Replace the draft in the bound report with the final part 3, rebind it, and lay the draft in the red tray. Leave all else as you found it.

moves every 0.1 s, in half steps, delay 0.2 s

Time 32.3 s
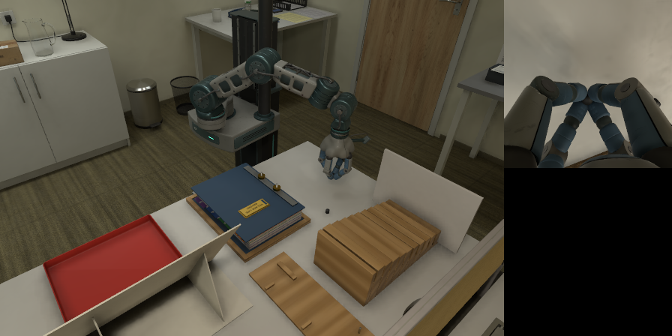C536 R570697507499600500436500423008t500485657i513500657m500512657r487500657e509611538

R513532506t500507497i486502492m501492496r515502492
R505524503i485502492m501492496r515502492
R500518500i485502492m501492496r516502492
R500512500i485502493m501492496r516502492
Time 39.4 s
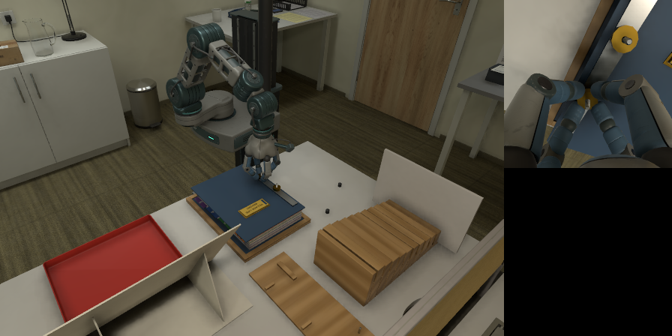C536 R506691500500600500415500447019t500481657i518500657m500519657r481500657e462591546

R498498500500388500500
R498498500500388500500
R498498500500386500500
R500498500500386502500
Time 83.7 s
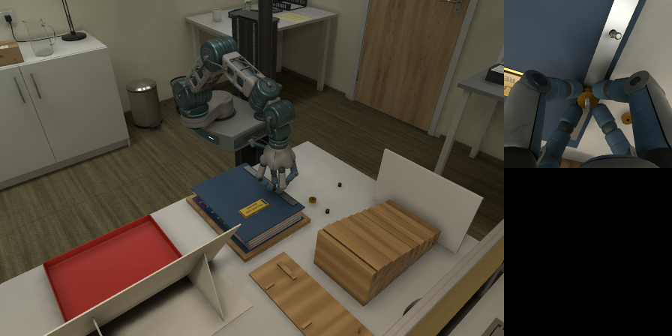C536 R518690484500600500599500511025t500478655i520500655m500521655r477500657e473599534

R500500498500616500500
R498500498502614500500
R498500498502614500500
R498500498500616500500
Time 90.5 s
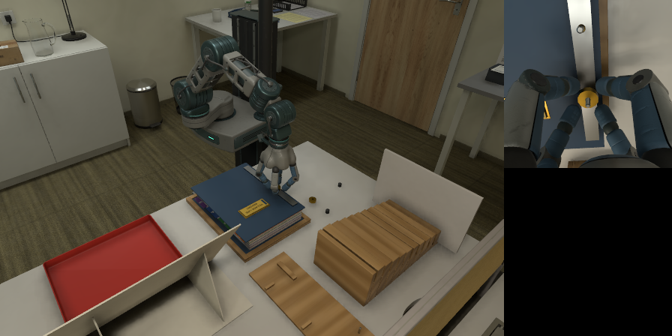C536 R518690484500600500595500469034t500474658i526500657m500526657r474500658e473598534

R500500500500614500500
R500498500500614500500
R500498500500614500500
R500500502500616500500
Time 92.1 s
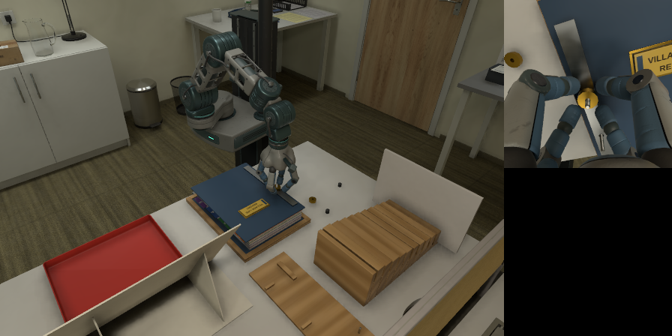C536 R518690484500600500412500547034t500474658i526500657m500526657r474500658e475594534

hold
hold
R500500500498498498500t500506500i490500500m500490500r506500500
hold
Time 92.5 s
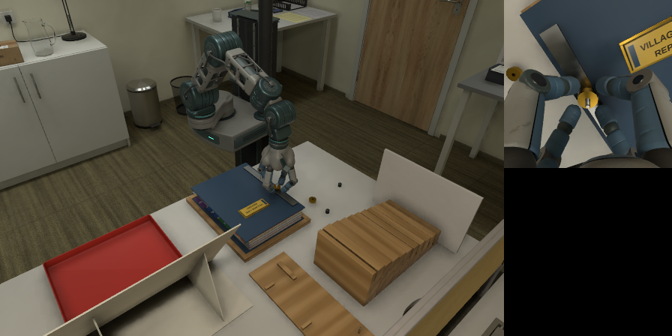C536 R518690484500600501418499557034t500474658i526500657m500526657r474500658e476594534

R500500500500496500500t500506500i495500500m500495500
R500500500500488500500t500506500i500500499m500501500r506500500
R500500500500454500500t500504498i494500497m500494497r506500497
R498500500500416500500t500508495i485500493m500484492r513500493
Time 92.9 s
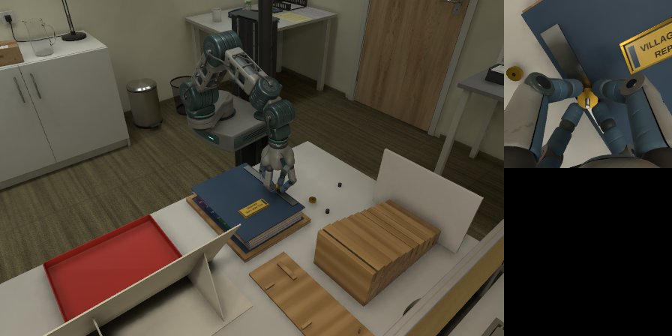C536 R518690484500600500417500556023t500478658i520500658m500520658r478500658e476594534

R498500500500394500500t500512493i478500489m500476488r519500489
R500500500500386500500t500514492i477500488m500476487r521500488e494510499
R500498500500384500500t500513493
R500498502500384500500
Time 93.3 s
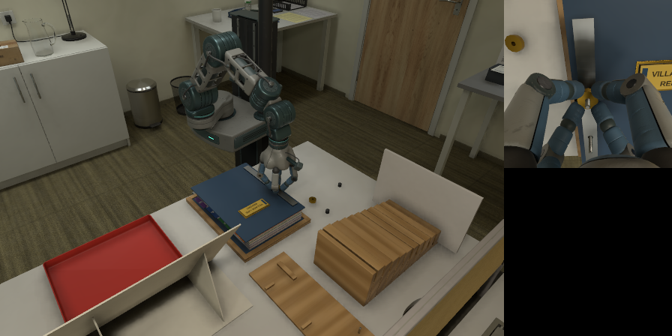C536 R518690484500600500400500508019t500481657i519500657m500519657r481500657e475595534

R500498502500384500500
R498498500500384500500m500478488
R498498500500384500500
R498498500500386500500
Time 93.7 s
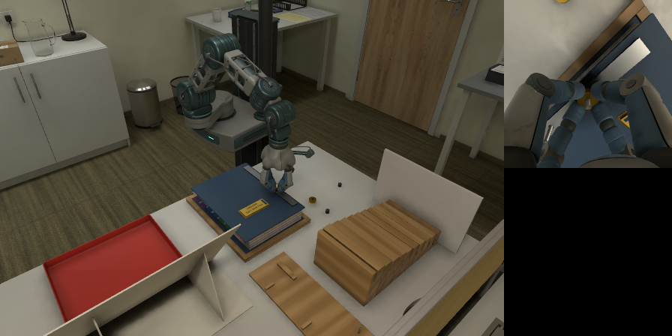C536 R518690484500600500427500431018t500481656i518500657m500519657r481500657e474596534

R498498500500386500500
R498498500500384500500
R500498500500384502500
R500498500500384502500
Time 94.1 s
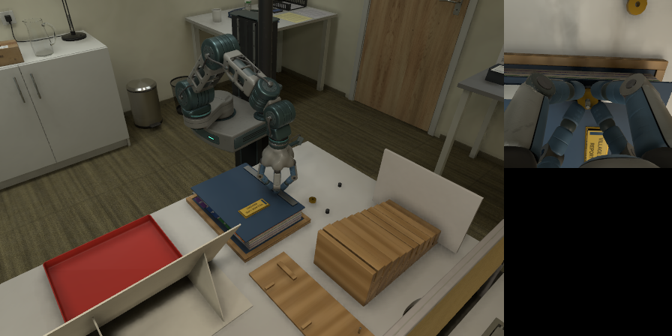C536 R518690484500600500513499401018t500481656i518500657m500519657r481500657e474597534

R500498500500386500500
R498498500500386500500e494508501
R500498500500384500500
R500498500500384500500
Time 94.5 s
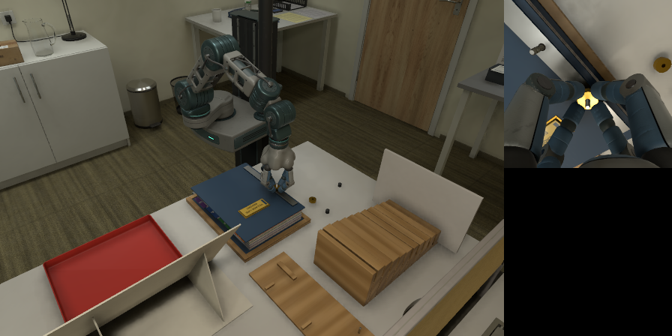C536 R518690484500600500582500443018t500481656i518500657m500519657r481500657e473598534

R500498500500384500500
R500498500498384500500
R500498500498384500500t500512494i478501488m501477487r521501488
R500498500498386500500i478501488m501477487r521501488
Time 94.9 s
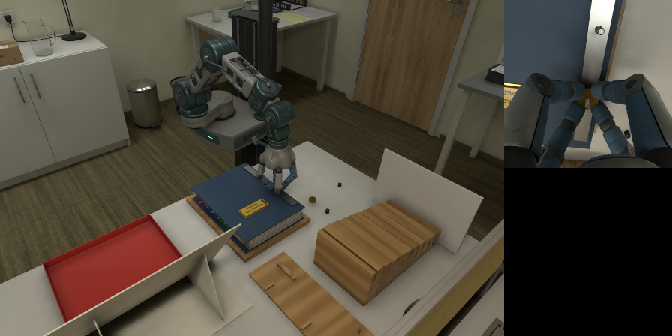C536 R518690484500600500599499512018t500481656i518500657m500519657r481500657e473599534

R500498500500386500500i478501488m501477487r521501488
R500498500500384500500i478501488m501477487r521501488
R500498500498384500500i478502488m501477487r521502488
R500498500498384500500i478502488m501477487r521502488
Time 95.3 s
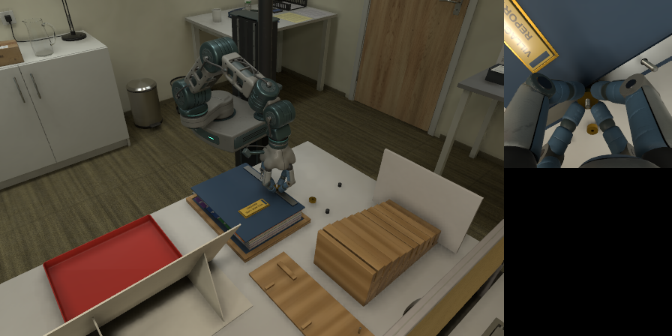C536 R518690484500600500558500581018t500481656i518500657m500519657r481500657e473599534

R500498500498384500500i478502488m501477487r521502488e496508503
R500498500500392500500t500509496i484501492m501482491r516501492
R500496500500432500500t500503499i494500498m500494498r505500498
R500498500500484500500t500499500i501500500m500501500r499500500
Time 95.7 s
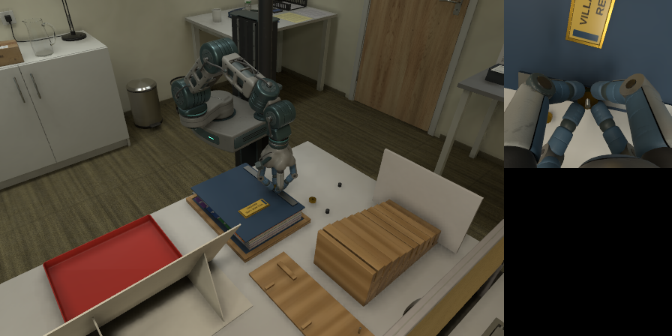C536 R518690484500600500478500598018t500481656i518500657m500519657r481500657e472600534

R500498500500544498500t500497500i503500500m500503500r497500500
R500498500500590498500t500495499i505500499m500505499r495500499
R500498502500612500500t500494500i507500500m500506500r494500500
R500500502500614500500m500506500r495500500
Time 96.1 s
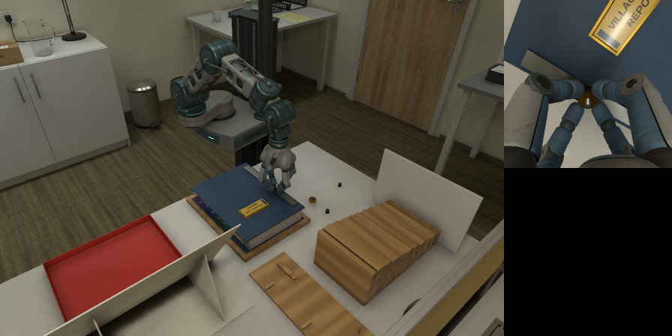C536 R518690484500600500462500592023t500479657i520500657m500521658r479500657e472600534

R498500500500614500500m500503500r497500501
R498500498500616500500t500499501i501500500
R500500500500616500500
R502500502502616500500
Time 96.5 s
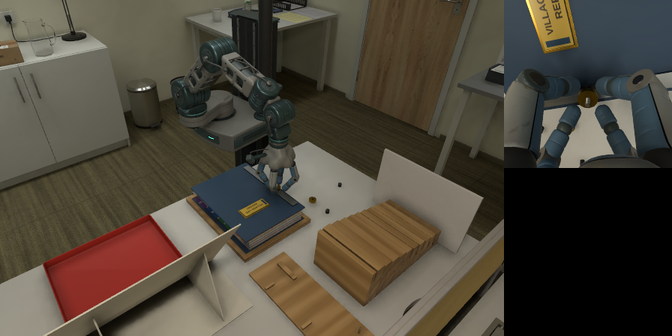C536 R518690484500600499550500586035t500474657i527500657m500527657r473500657e472599534

R500500500502614500500e500504498
R498500500500614500500
R498500500500616500500
R500500500500616500500
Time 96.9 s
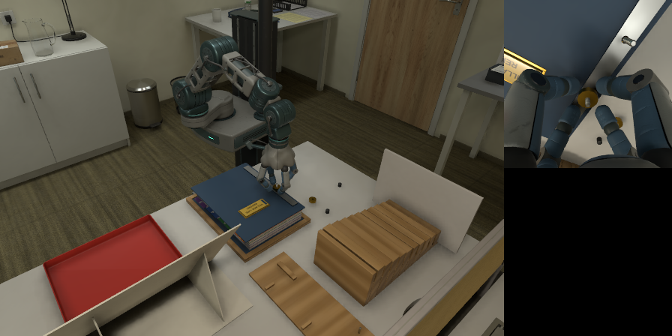C536 R518690484500600500595500531035t500473658i527500657m500527657r473500658e473598534

R500500500500614500500
R500500500500614500500
R500498500500616498500
R500500500500616498500
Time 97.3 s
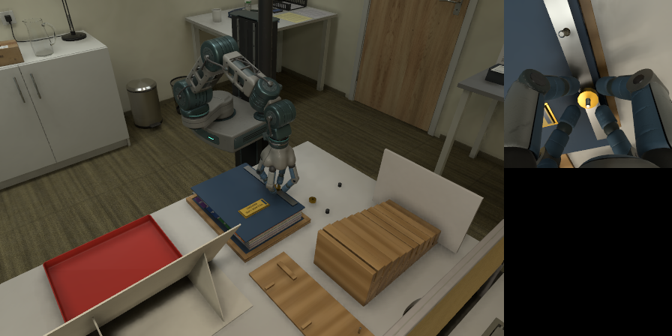C536 R518690484500600499587500450035t500473658i527500657m500527657r473500658e473598534

R500500500500614500500
R500500500502614500500
R500498500500614498500e500500498
R498498500500616498500
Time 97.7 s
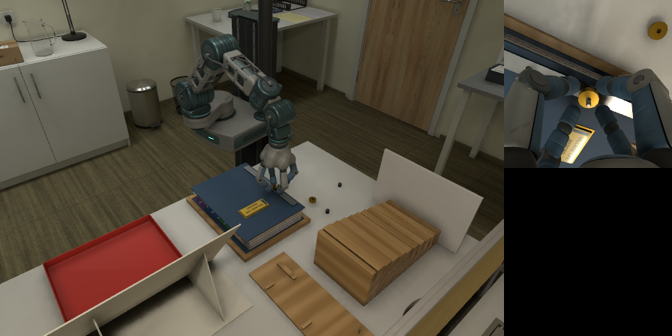C536 R518690484500600499521500402035t500473658i527500657m500527657r473500658e474597534

R498500502500616500500
R500500500500614500500
R500500500500614500500
R500498500500616500500
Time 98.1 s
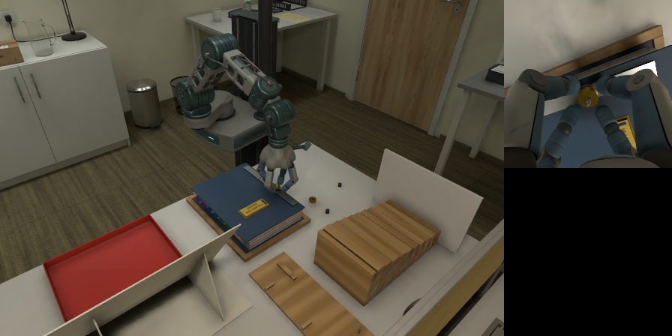C536 R518690484500600500442500419035t500473658i527500657m500527657r473500658e474596534

R500500500500616500500
R500500500500614500500
R498500500500614500500e498500500
R500500500500608500500
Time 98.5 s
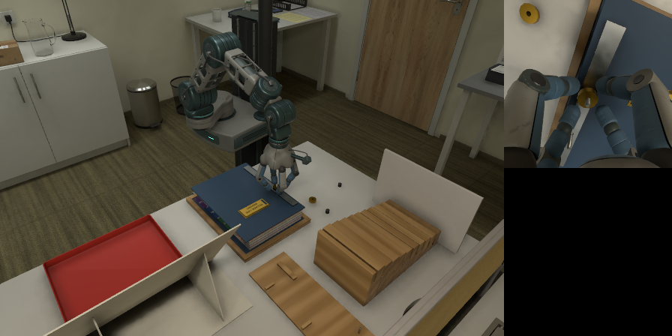C536 R518690484500600500401500488035t500473658i527500657m500527657r473500658e475595534

R500500502500570500500
hold
hold
hold
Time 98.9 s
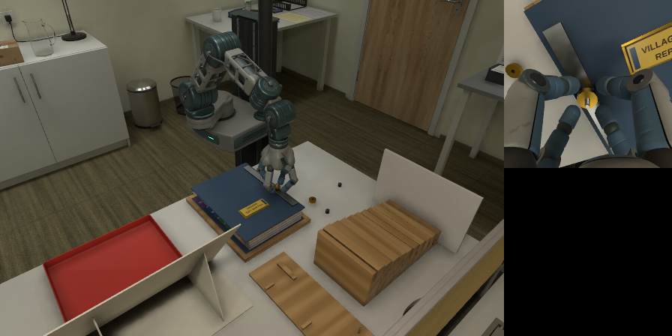C536 R518690484500600500417500556035t500473658i527500657m500527657r473500658e475595534

R500500498t500505500i490500500m500490500r511500500
R500500498500498500500
R500500500500496500500t500505500i495500500m500496500r506500500
R500500500498488500500t500506500r501500499
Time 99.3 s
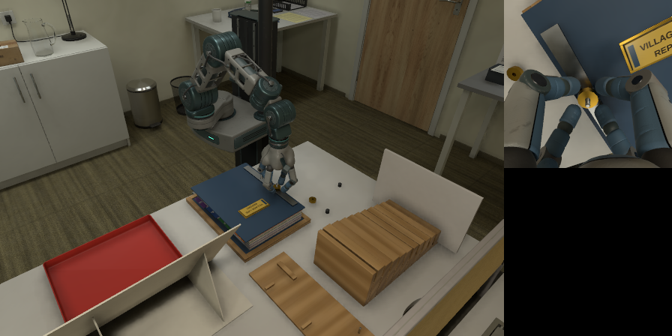C536 R518690484500600500418500557029t500475658i523500657m500523657r477500658e475595534

R500502500498454500500t500506500
R500500500500416500500t500505497i489500496m500489496r512500495
R498500500500394500500t500508494i483500492m500482492r520500491
R498500500500386500500t500513491i476500487m500475487r526500486
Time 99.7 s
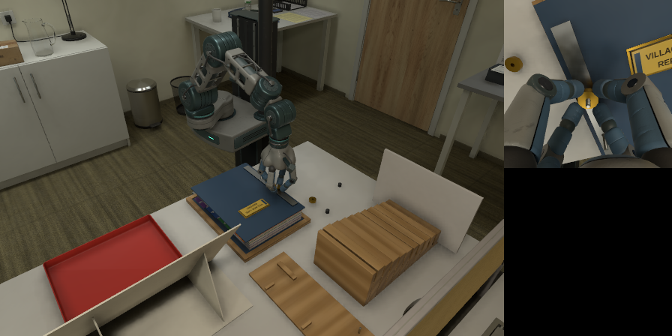C536 R518690484500600499407500537022t500481658i521500658m500522657r479500658e475595534

R500498500500384500500t500513493i478500488m500478488r525500487
R500498500500384500500r524500487
R500498500500384500500
R500498500500384500500
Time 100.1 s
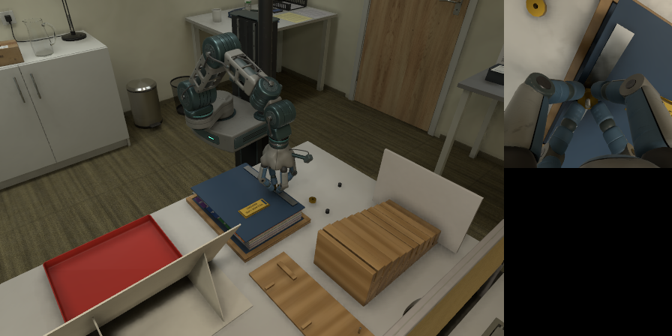C536 R518690484500600500410500457019t500481656i518500657m500519657r481500657e475595534

R498498500500384500500t500512494
R498498500500386500500
R500498500500386500500e494510499
R500498500500384502500
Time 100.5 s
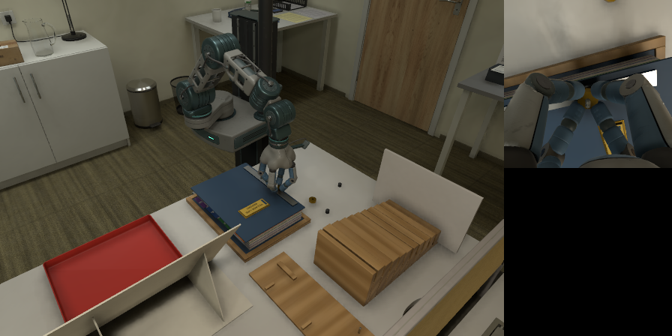C536 R518690484500600499472499404019t500481656i518500657m500519657r481500657e474596534

R500498498500384500500
R500500498500384500500
R498498500500384500500
R500498500500386502500
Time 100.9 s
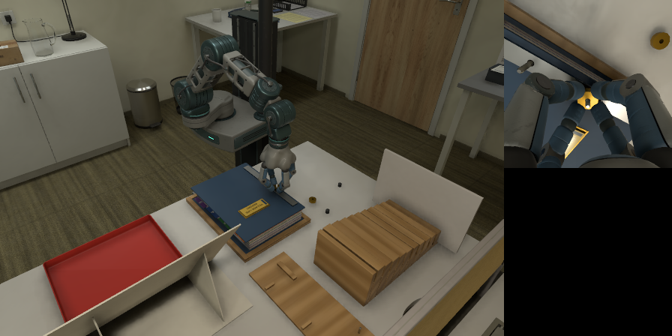C536 R518690484500600500552499414019t500481656i518500657m500518657r481500657e473597534

R500500498500386502500
R500500498500384500500i478499487m499478488r523500488
R500500500500384500500
R500500500500384500500
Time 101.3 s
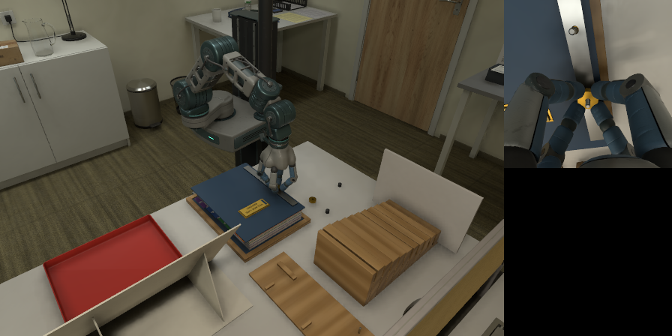C536 R518690484500600500598500481019t500481656i518500657m500519657r481500657e473598534

R500500498498384500500
R500500498498384500500i478499488m499478488r523499488
R500500500498386500500t500511495i477499488m499478488r523499488
R500500500500386502500i477499487m499478487r523499487e496510503
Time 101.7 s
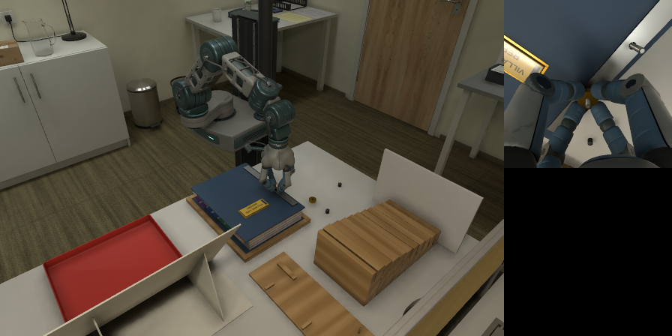C536 R518690484501600500580500560019t500481656i518500657m500519657r481500658e473598534

R500500500500384502500i477499488m498478488r523499488
R500500498500384500500i477499487m498478487r523499487
R500500500500384500500i477499487m498478488r523499488
R500500500498392500500t500509496i483499491m499483491r518499491
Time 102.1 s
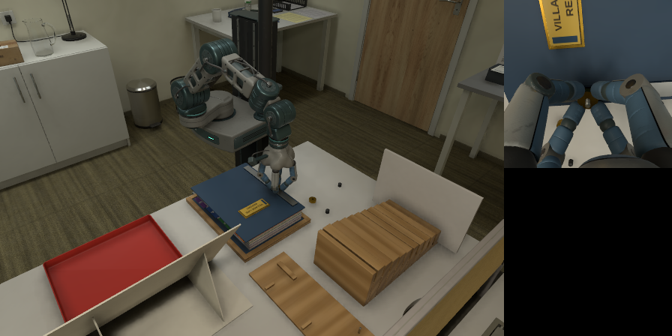C536 R518690484500600500509500600019t500481656i518500657m500519657r481500658e472600534

R500500500498432500500t500503499i494500498m500494498r506500498
R500500500500484500500t500499500i501500500m500501500r499500500
R500500500500544500500t500497500i503500500m500503500r497500500
R500500500500590500500t500495499i505500499m500505499r495500499
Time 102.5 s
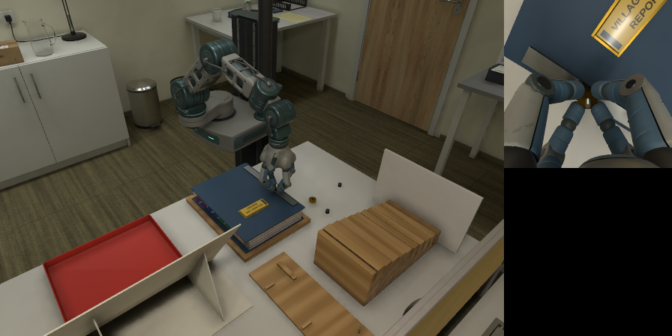C536 R518690484500600500451500587020t500481657i519500657m500519657r481500658e472600534

R500500500500612500500t500493500i507500499m500506499r493500499
R500500500500616500500i507500500m500506500r494500499
R500500500500614500500t500498501i504500501m500503501r497500500
R500500500500614498500t500500501
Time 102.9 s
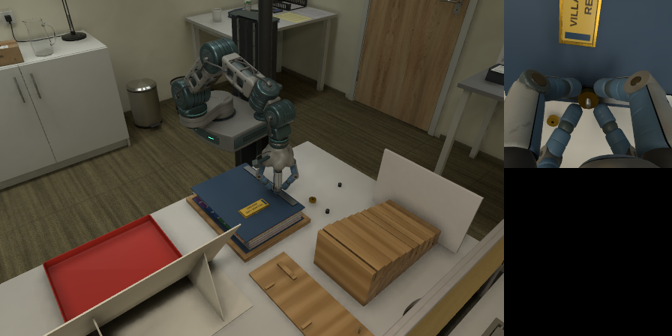C536 R518690484500600500522500598033t500474657i526500657m500526657r474500657e473599534

R500500500500616498500e496502501
R498500500500616500500i499500500
R498500500500614500500
R502498500500614500500
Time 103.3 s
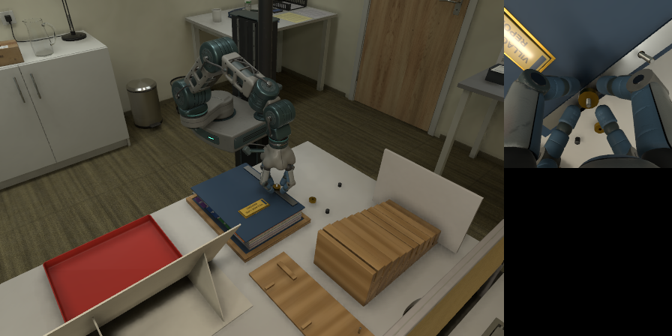C536 R518690484500600499581500558035t500473657i527500658m500527658r473500657e472599534

R500500500502616500500
R498500500502616500500
R500500500500614500500
R500498500500614500500
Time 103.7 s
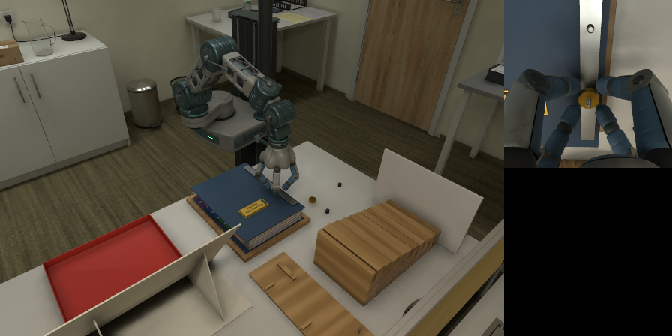C536 R518690484500600500598500479034t500474658i527500658m500527658r473500658e473598534

R500500502500614498500
R500500500500616498500
R498500500500616500500
R500500500500614500500e500502500
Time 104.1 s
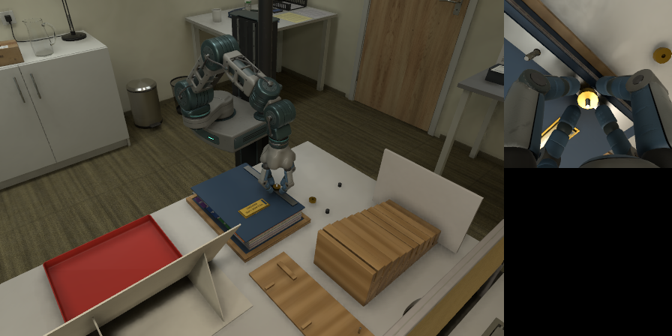C536 R518690484500600499551499414034t500474658i527500658m500527658r473500658e474597534

R500500500500614500500
R498498500500616498500
R500500500500616498500
R502500500500614498500
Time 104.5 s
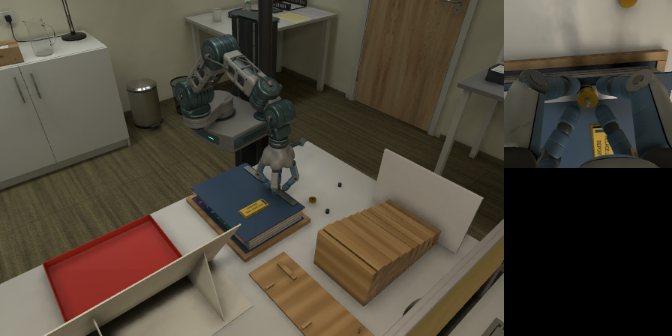C536 R518690484500600500470499405034t500474658i527500658m500527658r473500658e474597534

R500500500500614500500
R500500502500614500500
R500498500500616500500
R498498500500616498500
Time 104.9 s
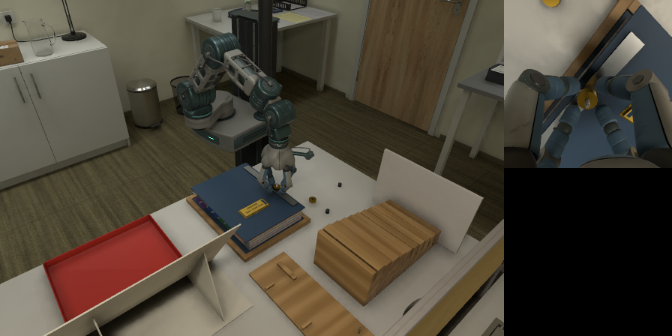C536 R518690484500600499409500458034t500474658i527500658m500527658r473500658e475596534

R498500500500616498500
R500500500500608500500
R500500500502568500500
R500500500500526500500
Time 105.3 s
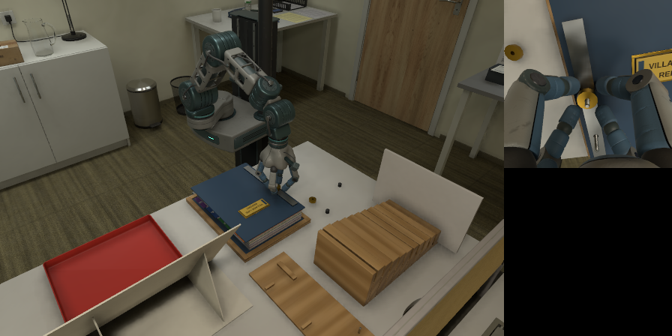C536 R518690484500600499408501539034t500474658i527500658m500527658r473500658e475594534

hold
hold
hold
R500500500500498500500t500505500i495500500m500494500r510500500
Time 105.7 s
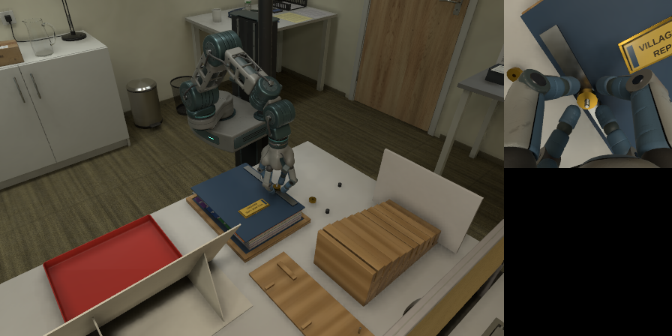C536 R518690484500600499418501557034t500474658i527500658m500527658r473500658e476594534

R500500502502496500500
Rt500505500i495500500r505500500
R500500500500490500500t500505500i494500500m500494500
R500500498500454500500t500505500i494500500m500495500e496506499
R500498500500416500500t500503498i495500497m500495497r508500497
